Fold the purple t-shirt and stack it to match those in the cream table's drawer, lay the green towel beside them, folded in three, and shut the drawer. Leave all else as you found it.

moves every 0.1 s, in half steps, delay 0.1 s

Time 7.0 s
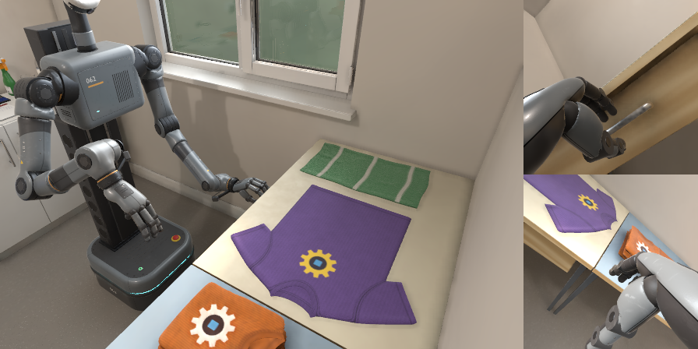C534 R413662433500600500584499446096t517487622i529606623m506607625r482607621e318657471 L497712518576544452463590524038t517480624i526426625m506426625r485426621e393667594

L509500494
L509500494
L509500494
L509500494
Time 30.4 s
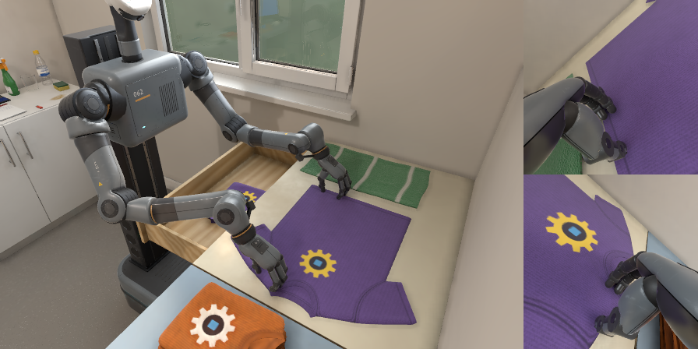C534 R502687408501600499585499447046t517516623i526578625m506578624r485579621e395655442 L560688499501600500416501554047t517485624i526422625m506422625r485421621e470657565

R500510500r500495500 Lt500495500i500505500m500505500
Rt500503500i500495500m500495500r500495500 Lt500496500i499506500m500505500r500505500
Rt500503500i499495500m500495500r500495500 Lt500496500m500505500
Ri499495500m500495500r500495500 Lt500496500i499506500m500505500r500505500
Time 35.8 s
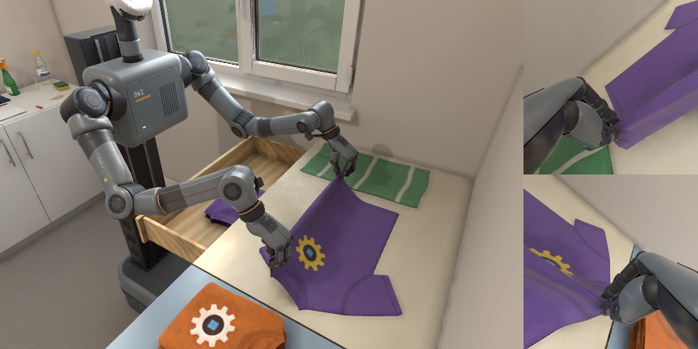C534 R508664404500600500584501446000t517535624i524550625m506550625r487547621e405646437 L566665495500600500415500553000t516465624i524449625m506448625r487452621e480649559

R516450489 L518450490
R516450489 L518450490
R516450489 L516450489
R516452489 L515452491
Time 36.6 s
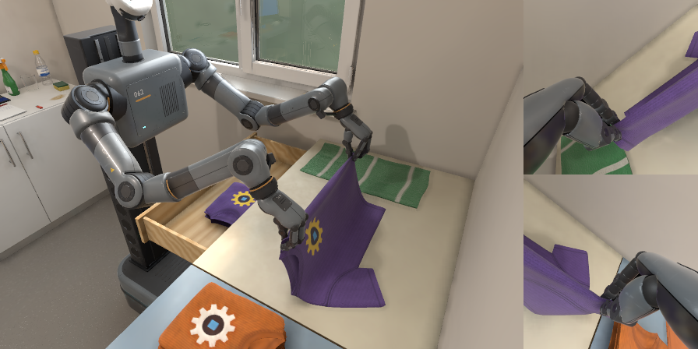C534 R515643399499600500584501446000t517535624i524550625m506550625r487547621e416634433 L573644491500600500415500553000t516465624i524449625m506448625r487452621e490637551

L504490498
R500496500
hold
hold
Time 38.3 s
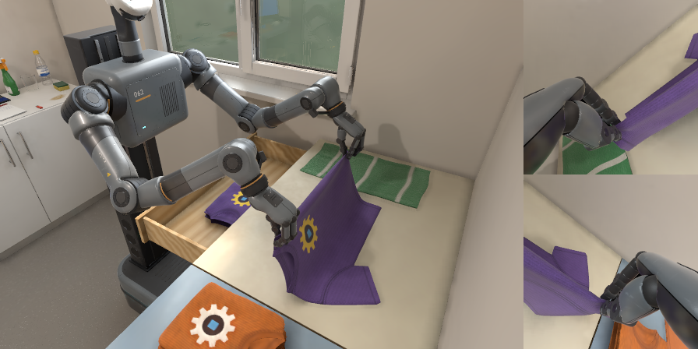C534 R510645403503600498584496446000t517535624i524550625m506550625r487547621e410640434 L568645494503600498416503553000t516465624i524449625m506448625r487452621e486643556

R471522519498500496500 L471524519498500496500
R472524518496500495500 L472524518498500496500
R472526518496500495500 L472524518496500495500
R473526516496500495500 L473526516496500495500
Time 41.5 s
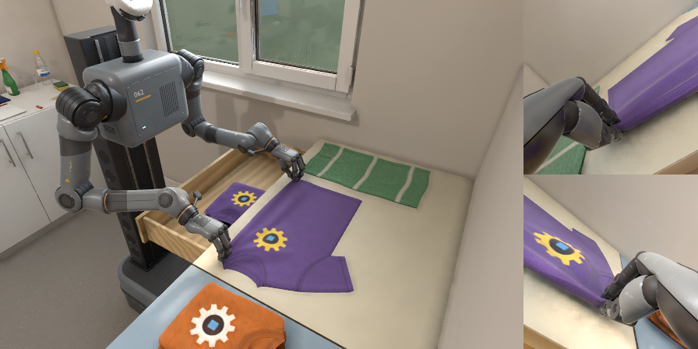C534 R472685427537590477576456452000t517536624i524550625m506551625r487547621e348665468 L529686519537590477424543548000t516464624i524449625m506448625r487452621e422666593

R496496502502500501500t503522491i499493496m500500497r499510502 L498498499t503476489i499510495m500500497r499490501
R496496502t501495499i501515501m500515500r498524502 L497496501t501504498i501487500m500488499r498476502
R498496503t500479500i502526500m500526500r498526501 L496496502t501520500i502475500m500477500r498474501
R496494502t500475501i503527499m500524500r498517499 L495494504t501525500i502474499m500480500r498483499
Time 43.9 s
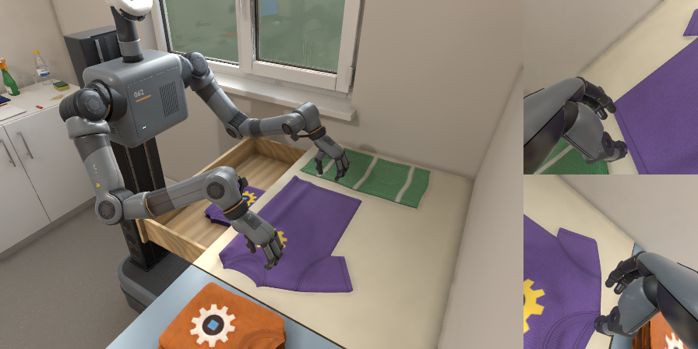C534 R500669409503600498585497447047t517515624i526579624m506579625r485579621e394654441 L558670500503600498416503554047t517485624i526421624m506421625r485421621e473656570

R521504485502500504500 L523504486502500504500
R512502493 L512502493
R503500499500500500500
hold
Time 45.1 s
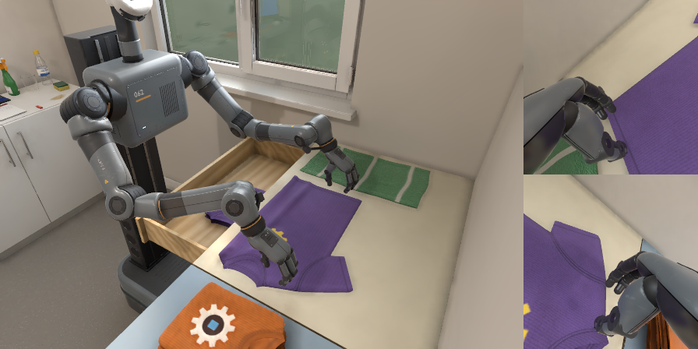C534 R509679405500600500584500446047t517515624i526579624m506579625r485579621e402650440 L565680496500600500415500553047t517485624i526421624m506421625r485421621e478652564

R503532499 L503532499
R500526500 L500524500
R500518500 L498516499
R500508500 L498508499
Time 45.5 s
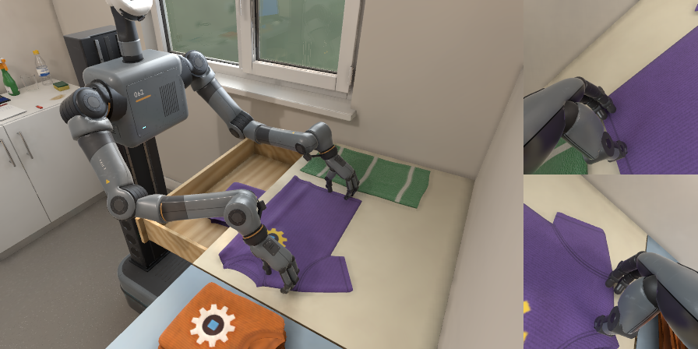C534 R510685405500600500584500446047t517515624i526579624m506579625r485579621e403651441 L566686496500600500416500553047t517485624i526421624m506421625r485421621e477653563

hold
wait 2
R500502500 L500502500
R500504500 L500504500
R499506502 L500506500
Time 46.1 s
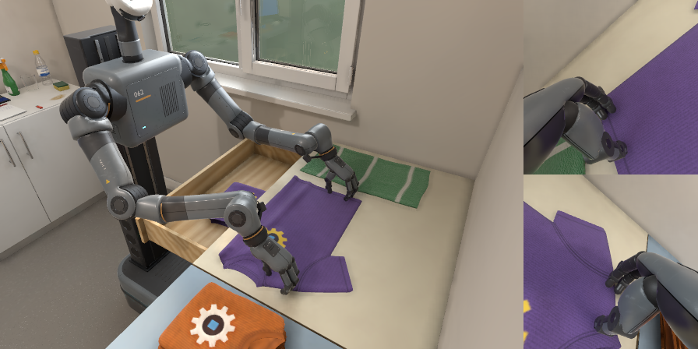C534 R510686405500600500584500446047t517515624i526579624m506579625r485579621e403651442 L566687496500600500415500553047t517485624i526421624m506421625r485421621e476653563

R499506502 L500506500
R500506500 L499506502
R500508500 L499508502
L500510500502500501500
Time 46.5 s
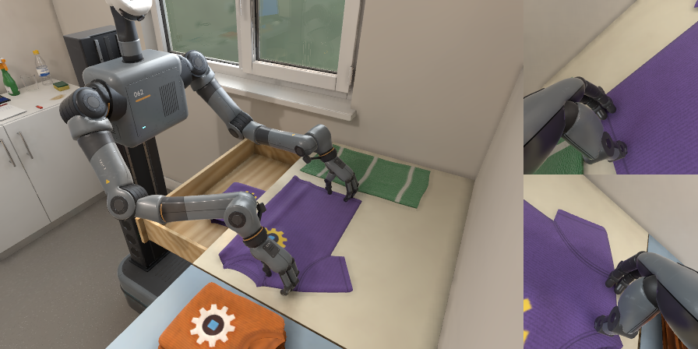C534 R510687405501600500584499446047t517515624i526579624m506579625r485579621e403651442 L566688496500600500415500553047t517485624i526421624m506421625r485421621e476653563

Ri500499501
Li500500501
R500508500
hold
Lt499500500m500501500
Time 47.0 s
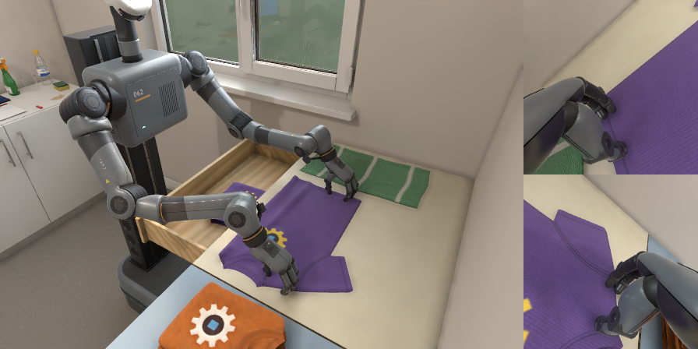C534 R510687405501600500584499446047t517515624i526578625m506579625r485579621e403651442 L566688496501600500416501553047t517485624i526422625m506421625r485421621e476653563

hold
R498510499t500505500i499494500m500495500r500495500 Lt500495500i499506500m500505500r500505500
R497510501 L499510502
R496510502i499493500m500495500r500495500 L496510502t500495500i499506499m500505500r500505500
R496510502t500505500i499493500m500495500r500495500 L495510504t500496500i499507499m500505500r500505500
R496510502i499493499m500495500r500495500 Lt500496500m500505500r500505500
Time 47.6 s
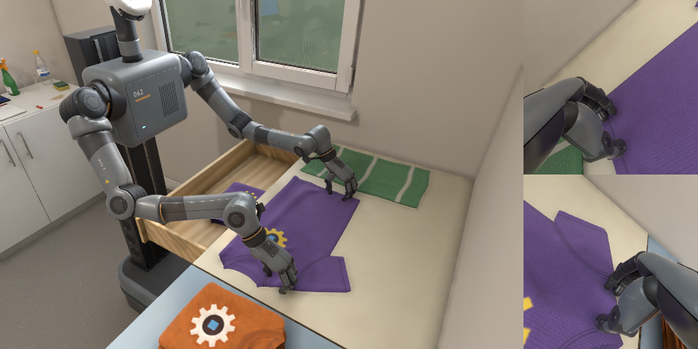C534 R509687405501600500584499446039t516518624i526574625m506574625r485574621e402652442 L566688496501600500416501553039t517481624i526426625m506426624r485426621e476653564

R494510501t500504500i499492499m500495500r500495500 L498510503t500496500m500505500r500505500
Rt500505500i499493500m500495500r500494500 L497510505t500496500i500504500m500505500r500505500
R497510501t500505500m500495500r500494500 L497510505t500495500m500504500r500505500
R496510502t500505500i500495500m500495500r500494500 L498510503t500495500i500504500m500504500r500505500
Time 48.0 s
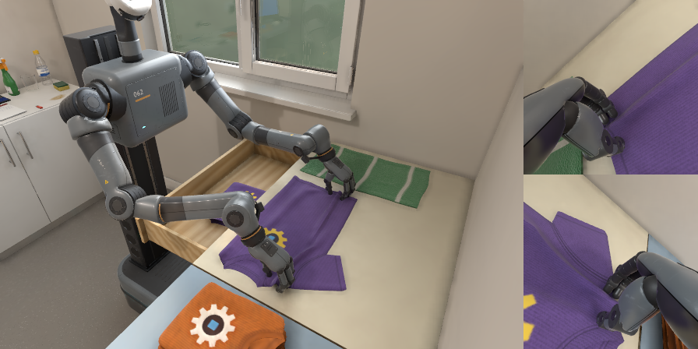C534 R509687406501600500584499446028t516522624i525565625m506568625r486568621e401652442 L565688496501600500416501554029t517477624i525432624m506432624r486432621e475654564

R494510501t500505500i499493500m500495500r501494500 L498510503t500495500i500504500m500504500r500505500
R494510501t501505500m500495500r501494500 L498510503t500495500i500504500m500504500r500505500
Rt501506500i499494500m500495500r501494500 L497512505t500495499i500504500m500504500r500505500
R497510501t500506500i499493500m500495500r501494500 L495512504t500494499i500504500m500504500r500505500
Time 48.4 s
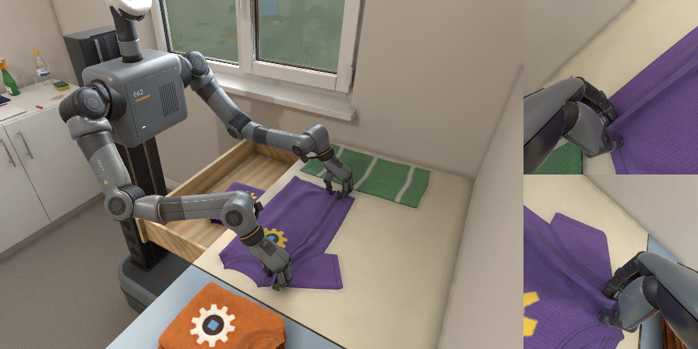C534 R508687406501600500584499446017t516527624i525559625m506562625r486560621e401653442 L564688497501600500416500554020t517473624i525436624m506437624r486438621e475654565

R494510501t500506500i499493500m500495500r501494500 L498510503t500495500i500504500m500504500r500505500
Rt500506500i499492499m500495500r501494500 L498510503i500504500m500504500r500505500
R496510500t500506500i499493498m500494500r501494499 L498510503t500496500i500504500m500504500r500505500
R494510501t500507499m500494499r500494499 L497512505t500495500i500504500m500504500r500505500
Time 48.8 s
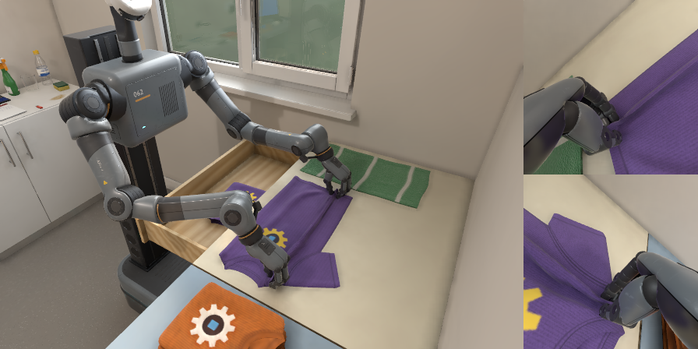C534 R507687407501600500584499446005t517533624i524553626m506556625r487553621e400653443 L563688497501600500416501554010t517467624i525441624m506442624r487444621e474655565

Rt500502499i500497499m500494499 L495510504t500495500i500504500m500504500r500505500
R497510501t500504499m500497499r500498500 Lt500495500i500504500m500504500r500506500
R497510501t502519494i499488496m500494497 Lt500494500i500505500m500504500
Rt504533486i498481492m500491495 Lt500494500i500505500m500505500
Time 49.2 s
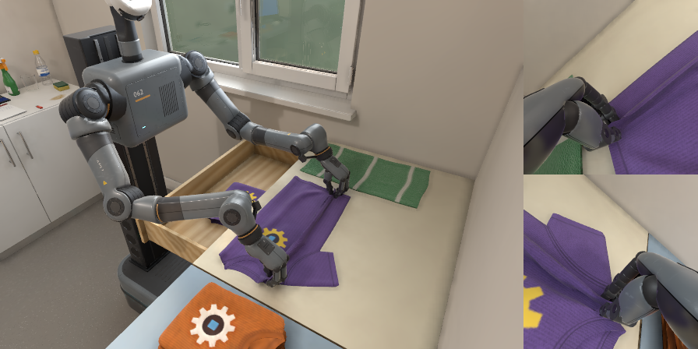C534 R507687407501600500584499446002t516533624i524552625m506553626r487548621e399653443 L563688498501600500416501554003t517464624i524444625m506446625r487450621e474655566

Rt506543478i498475487m500487493 Lt500498499i499506499m500506499
Ri498475487 Li499507498m500501499
Lt502479493i499511496m500506497
Lt504464485i499517492m500509495
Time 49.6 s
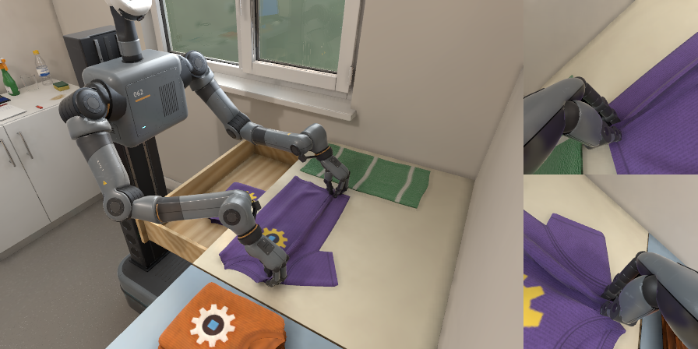C534 R506687407501600500584499446000t517535624i524552625m506553626r487547621e399654443 L563688497501600500416501554001t516465625i524447625m506448625r487453621e474655566

L501512503t507455477i498523488m500513493
hold
Rm500486492
L501510503
R498498499 L501502503
R497486501501500503500 L500490504
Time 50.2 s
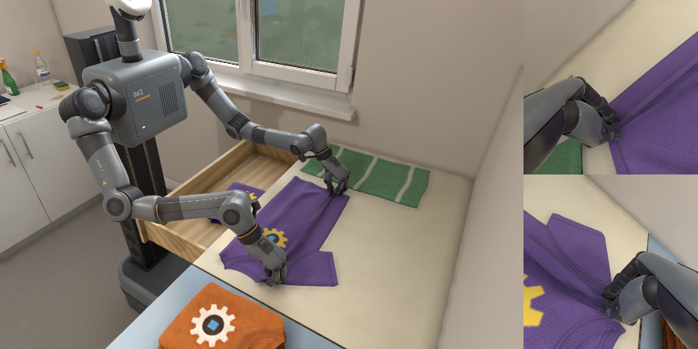C534 R506687407501600500584499446000t517536624i524552625m506554625r487547621e399654443 L562688498501600500416500554000t516462624i524447625m506447625r487453621e474655566

R494468501 L497470505
R492454505 L493454507
R488450507 L490450508
R488452507502500501500 L490452508
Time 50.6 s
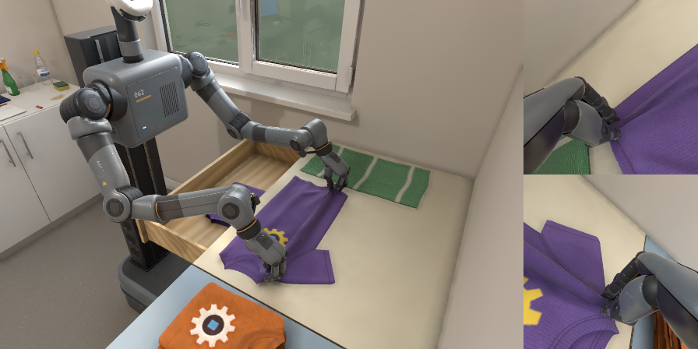C534 R505681408500600500584500446000t517536624i524552625m506554626r487547621e399653442 L562682499500600500415500553000t516462624i524447625m506447625r487453621e474655567

R488454507 L489454510
R487454509 L486456510
R483456513 L483458513
R480456513 L480456513
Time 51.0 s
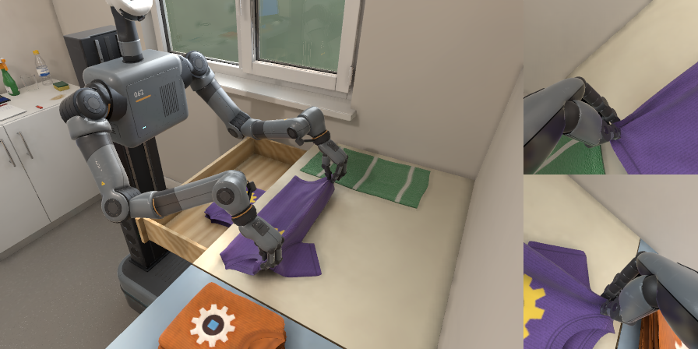C534 R502671409500600500584501446000t517536624i524552625m506554626r487547621e399653441 L559672500500600500415500553000t516462624i524447625m506447625r487453621e475655568

R477460514 L477458514
R477462514499498502500 L476462516
R475464517 L475464517
R474464519 L472464518501500503500
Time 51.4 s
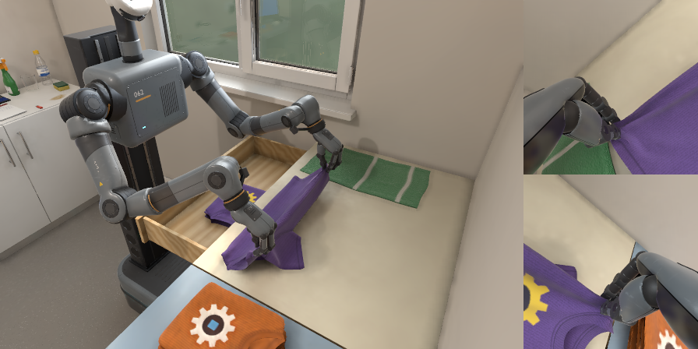C534 R498662412500600500584500446000t517536624i524552625m506554626r487547621e397653440 L554663503500600500415500553000t516462624i524447625m506447625r487453621e474655569

R471466519 L469466518
R468468520 L468468520
R468470520 L468470520
R467472522 L467472522
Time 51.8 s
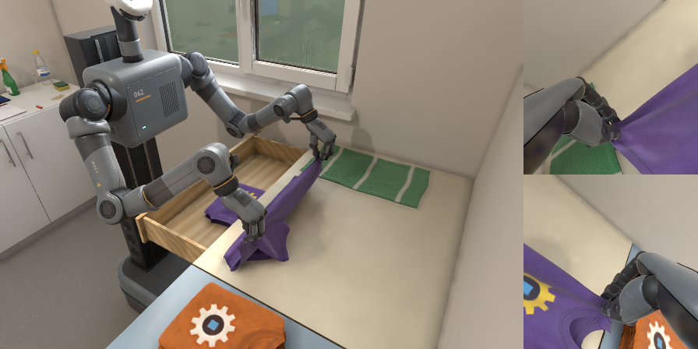C534 R491654417500600500585500447000t517536624i524552625m506554626r487547621e395654441 L548656508499600500415499553000t516462624i524447625m506447625r487453621e473656571

R466474523 L466476523
R464476522 L464476522
R464478522 L463476524
R463478524 L463480524
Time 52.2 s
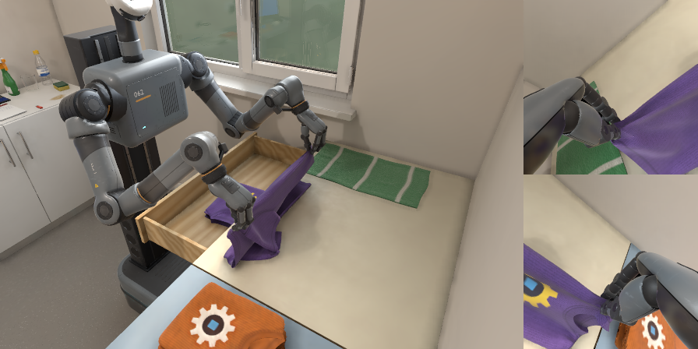C534 R484649421500600500584500446000t517536624i524552625m506554626r487547621e392656442 L540650512500600500415499553000t516462624i524447625m506447625r487453621e471658574

R466482523 L467482522
R471486519 L472486518
R480490513 L478490512
R487492509 L485494509
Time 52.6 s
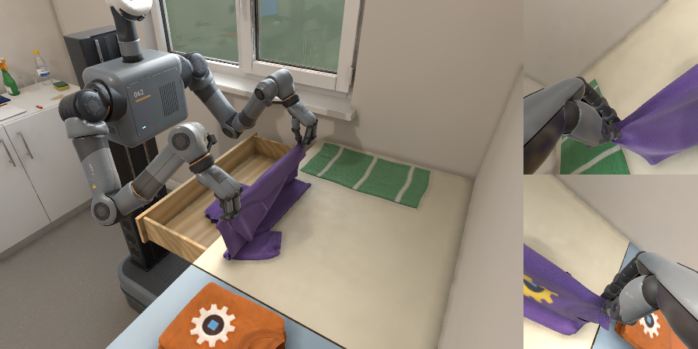C534 R476645426500600500584500446000t517536624i524552625m506554626r487547621e389657443 L533646517500600500415500553000t516462624i524447625m506447625r487453621e468659576

R492496505 L492496505
hold
L500500500
hold
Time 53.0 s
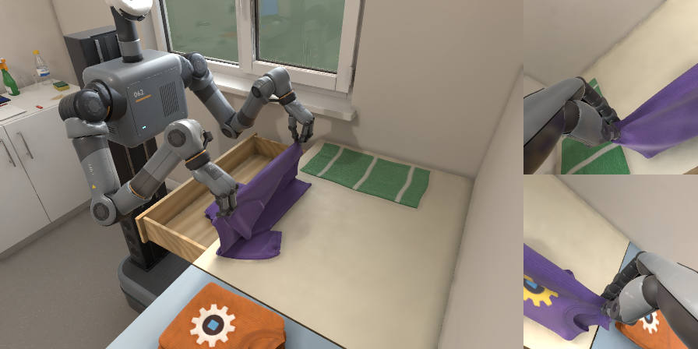C534 R474644427499600500584501446000t517536624i524552625m506554626r487547621e389658443 L531645518499600500415499553000t516462624i524447625m506447625r487453621e467659576

hold
hold
hold
hold
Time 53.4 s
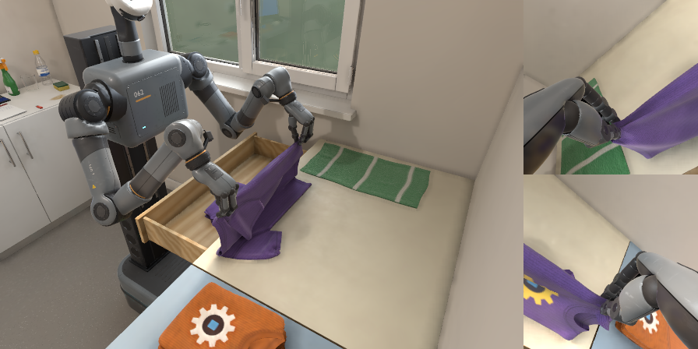C534 R474644427499600500584501446000t517536624i524552625m506554626r487547621e389658443 L531645518499600500415499553000t516462624i524447625m506447625r487453621e467659576

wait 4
R507500497 L508500495
R515500491 L515500491
R523502486 L523500486
R528506482 L528502482499500497500
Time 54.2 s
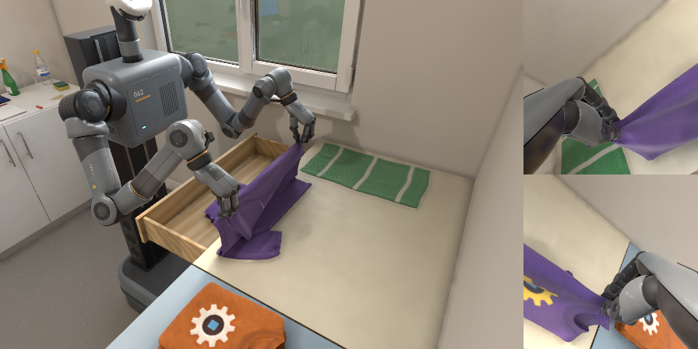C534 R476644426499600500584501446000t517536624i524552625m506554626r487547621e390657443 L532645517499600501415499553000t516462624i524447625m506447625r487453621e468659576

R529508481 L529506481
R526510481503500499500 L528508482500500500500
R525512483502500501500 L528510482501500503500
R528514482501500503500 L527514484502500504500
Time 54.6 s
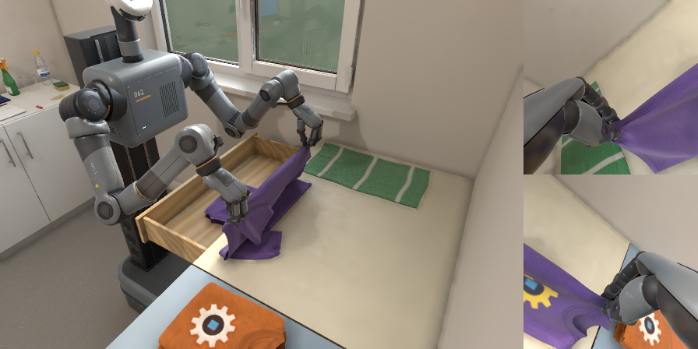C534 R482646423499600501584502446000t517536624i524552625m506554626r487547621e393655441 L538646513500600500415499553000t516462624i524447625m506447625r487453621e471657573

R528516482502500504500 L527516484502500504500
R525518483503500502500 L527518484502500504500
R524520484502500504500 L525518483502500504500
R524518484502500504500 L524520484502500504500
